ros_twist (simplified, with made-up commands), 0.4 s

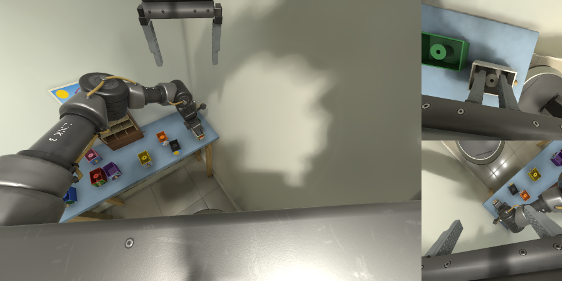R 440 30 513, 0 0 -100, 0 100 0, 110. L 602 41 38, 10 -18 -98, -88 -48 0, 22. Base. Camera 120 -4 669, 55 -3 -84, -6 -100 0

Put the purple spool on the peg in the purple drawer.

right_twist: {linear: {x: 0.000, y: 0.000, z: 0.000}, angular: {x: 0.00, y: 0.00, z: 0.00}}
right_gripper: {position: 0.110}
left_twist: {linear: {x: 0.000, y: 0.000, z: 0.010}, angular: {x: 0.00, y: 0.00, z: 0.00}}
left_gripper: {position: 0.036}
cmd_vel: {linear: {x: 0.000, y: 0.000}, angular: {z: 0.000}}
